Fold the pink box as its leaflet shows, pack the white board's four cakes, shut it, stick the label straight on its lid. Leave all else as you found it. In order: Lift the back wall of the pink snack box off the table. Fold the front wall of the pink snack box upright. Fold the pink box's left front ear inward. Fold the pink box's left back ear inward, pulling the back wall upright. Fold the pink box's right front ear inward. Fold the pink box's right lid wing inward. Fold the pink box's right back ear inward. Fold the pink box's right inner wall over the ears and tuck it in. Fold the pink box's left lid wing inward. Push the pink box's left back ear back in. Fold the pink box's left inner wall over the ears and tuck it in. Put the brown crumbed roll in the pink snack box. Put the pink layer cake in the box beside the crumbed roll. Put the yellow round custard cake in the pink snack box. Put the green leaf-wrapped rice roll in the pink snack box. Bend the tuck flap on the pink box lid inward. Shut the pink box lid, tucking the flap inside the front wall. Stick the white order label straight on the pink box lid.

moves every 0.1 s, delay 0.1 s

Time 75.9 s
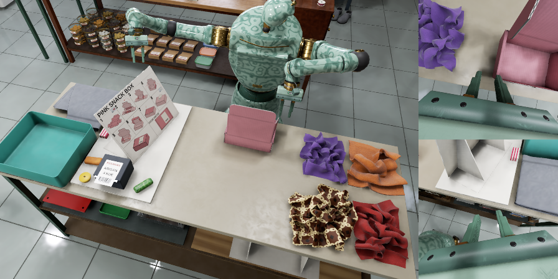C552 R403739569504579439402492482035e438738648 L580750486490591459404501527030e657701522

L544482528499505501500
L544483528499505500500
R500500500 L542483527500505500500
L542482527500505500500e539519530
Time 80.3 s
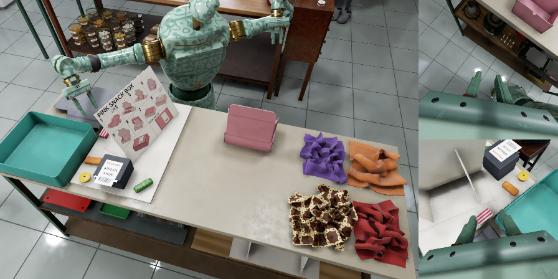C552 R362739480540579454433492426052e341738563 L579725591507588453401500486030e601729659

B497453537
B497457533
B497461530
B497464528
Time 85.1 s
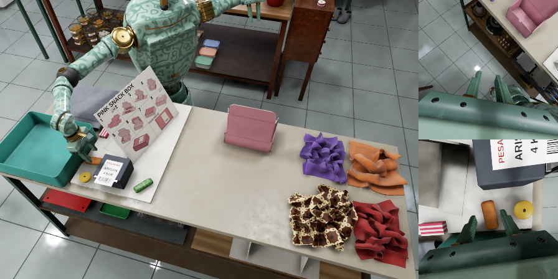C552 R367764439523597497486500401052e336715511 L551700601516588455406500466030e554700678

R502523500505499499500
R501519500502500500500
R500514501
R500510501
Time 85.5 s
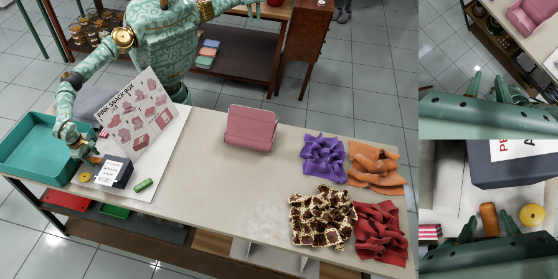C552 R368773439525597504488507401052e340719508 L551700601516588455406500466030e554700678

R500506500
hold
hold
hold
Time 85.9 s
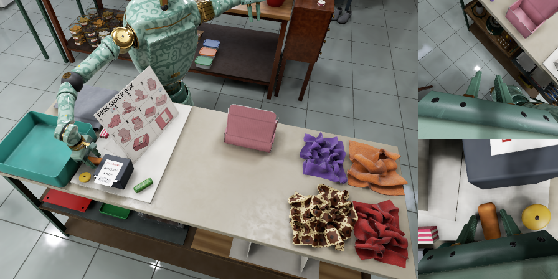C552 R368775439525597503488506401052e340720508 L551700602516588455406500466030e554700678

R500500500501500500497
R500499500
hold
R500499500500500500497
hold
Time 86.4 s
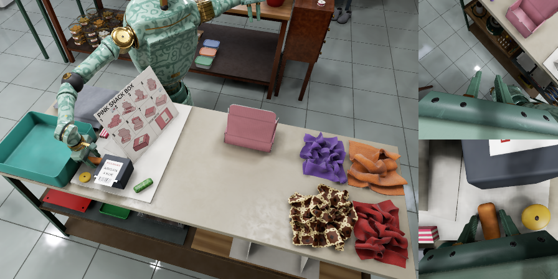C552 R368775439525597504488507401049e341720508 L551700601516588455406500466030e554700678

R500499501500500500497
hold
R500499500500500500497
R500500500
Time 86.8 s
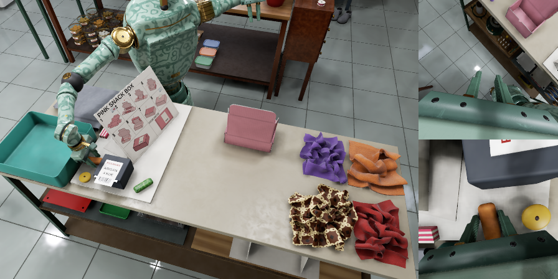C552 R368775439524597504488507401043e341720508 L551700601516588455406500466030e554700678

R500500500500500500497
hold
R500499500500500500497
hold
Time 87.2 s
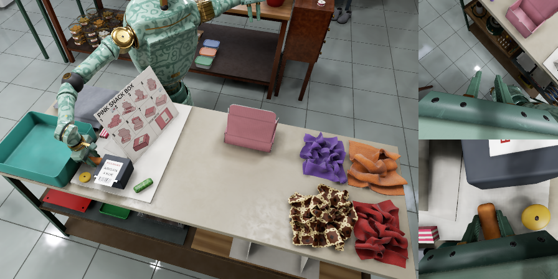C552 R368775439524597504488507401036e341720508 L551700601516588455406500466030e554700678

hold
hold
R500500501500500500497
R500500501500500500496
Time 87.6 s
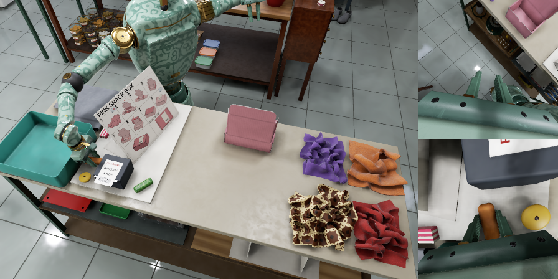C552 R368775439524597504488507401033e341720508 L551700601516588455406500466030e554700678

hold
hold
hold
R500487498
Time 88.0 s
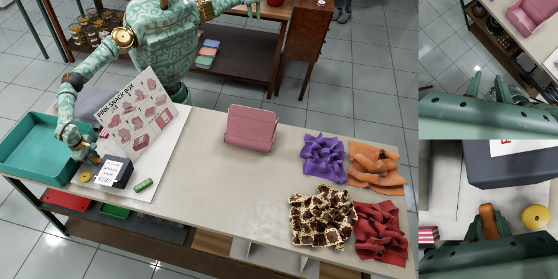C552 R368775439524597504488507401031e341720508 L551700601516588455406500466030e554700678

R500474496
R500464495
R501462495
R503459492500502499500
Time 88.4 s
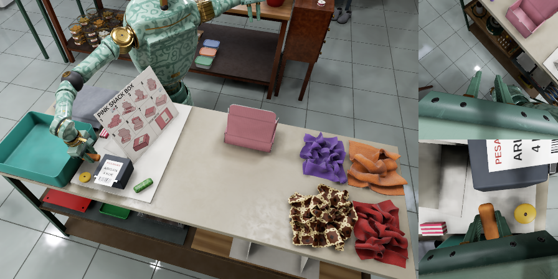C552 R368764437524597504488507401031e342717507 L551700601516588455406500466030e554700678

R505458490500505499500
R510457486500510499500
R518457483500516498500
R526457481500521498500
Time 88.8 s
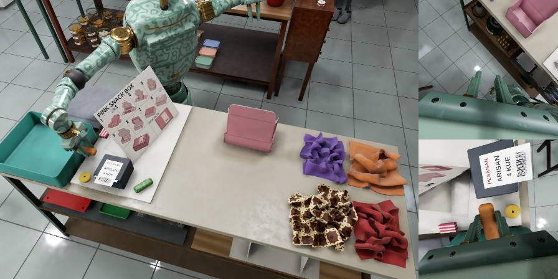C552 R372746432526596501477507403031e348711502 L551700601516588455406500466030e554700678

R532458483500525499500e523477489
R538459488500527500500e519478493
R541461494500528500500e516479494
R544466502501528501500e514483496
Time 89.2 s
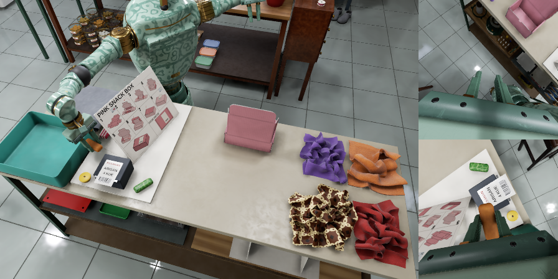C552 R386729426526596491444508418031e357702497 L551700601516588455406500466030e554700678

R546469509502528502500e514483497
R547471516501527503500e513485498
R546474522501526504500e513483499
R545477526501526504500e515478499
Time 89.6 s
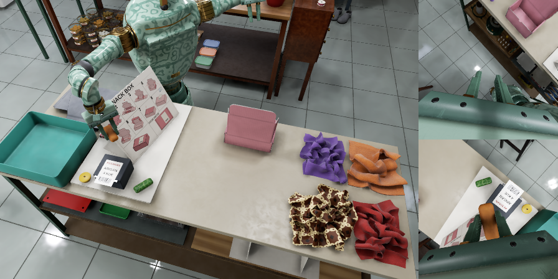C552 R405716430517597484416506446031e363695496 L551700601516588455406500466030e554700678

R544478529501526503500e516477500
R543479532500525502500e519476502
R543481535500525502500e521475503
R543482536499526502500e525474504
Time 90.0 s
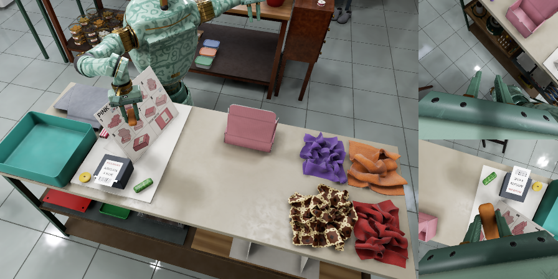C552 R426706444504598480401501485031e373683496 L551700601516588455406500466030e554700678

R542481536498526501500e528472506
R541482535498526500500e531476507
R539483533498524499500e532478508
R525489521499516499500e521484507
